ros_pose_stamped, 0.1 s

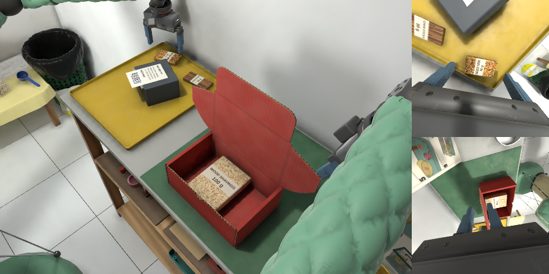R 768 -592 252, -1 34 -94, -100 -4 0, 30. L 908 125 73, 0 0 -100, -38 92 0, 110. Base. Camera 374 -704 750, 42 48 -77, 75 -66 -1
right_pose: {position: {x: 0.7679, y: -0.5923, z: 0.2522}, orientation: {x: -0.709, y: 0.683, z: 0.125, w: 0.119}}
right_gripper: {position: 0.0300}
left_pose: {position: {x: 0.9082, y: 0.1245, z: 0.0735}, orientation: {x: 0.195, y: -0.981, z: 0.001, w: 0.002}}
left_gripper: {position: 0.1100}
base: {forward: 0.0000, left: 0.0000, turn_left: 0.000}

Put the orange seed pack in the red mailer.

right_pose: {position: {x: 0.7676, y: -0.5927, z: 0.2523}, orientation: {x: -0.709, y: 0.683, z: 0.125, w: 0.119}}
left_pose: {position: {x: 0.9105, y: 0.1262, z: 0.0718}, orientation: {x: 0.198, y: -0.980, z: 0.000, w: 0.003}}
